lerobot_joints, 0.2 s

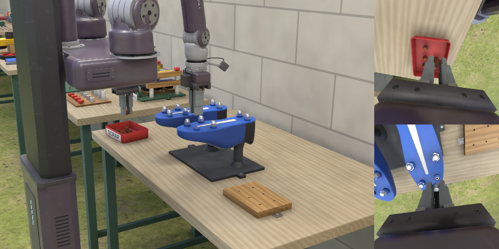R joints -20 0 72 97 0 11 -157, 292 -101 233, 0 0 -100, -5 -100 0, 16. L joints 44 34 65 83 -5 -2 55, 253 372 120, 0 0 -100, -100 -7 0, 16. Torso joints 920. Base. Camera -439 -1363 641, 46 84 -30, 87 -49 -1
{"right_j1.pos": -20.4, "right_j2.pos": 0.2, "right_j3.pos": 72.4, "right_j4.pos": 96.7, "right_j5.pos": 0.2, "right_j6.pos": 10.6, "right_j7.pos": -156.9, "right_grip.pos": 17, "left_j1.pos": 43.6, "left_j2.pos": 33.5, "left_j3.pos": 65.5, "left_j4.pos": 83.1, "left_j5.pos": -4.8, "left_j6.pos": -2.1, "left_j7.pos": 54.9, "left_grip.pos": 17, "t1.pos": 919.9, "forward.pos": 0.0, "left.pos": 0.0, "turn_left.pos": 0.0}

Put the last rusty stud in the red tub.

{"right_j1.pos": -20.3, "right_j2.pos": 0.2, "right_j3.pos": 72.4, "right_j4.pos": 96.7, "right_j5.pos": 0.3, "right_j6.pos": 10.7, "right_j7.pos": -157.3, "right_grip.pos": 13, "left_j1.pos": 44.4, "left_j2.pos": 38.9, "left_j3.pos": 66.3, "left_j4.pos": 77.4, "left_j5.pos": -1.4, "left_j6.pos": -3.1, "left_j7.pos": 53.7, "left_grip.pos": 0, "t1.pos": 920.0, "forward.pos": 0.1, "left.pos": 0.1, "turn_left.pos": 0.0}
